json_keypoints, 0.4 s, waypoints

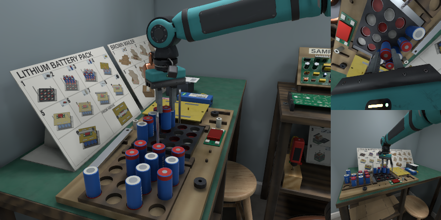R 621 47 920, 0 0 -100, 61 79 0, 31. Camera 289 711 1217, 42 -83 -38, -90 -45 -1
{"arm": {"points": [621.1, 47.4, 1040.0, 605.3, 27.2, 920.1, 636.4, 67.6, 920.0]}}

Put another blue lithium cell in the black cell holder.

{"arm": {"points": [621.9, 49.0, 1021.4, 608.3, 31.7, 901.3, 635.1, 66.8, 901.4]}}
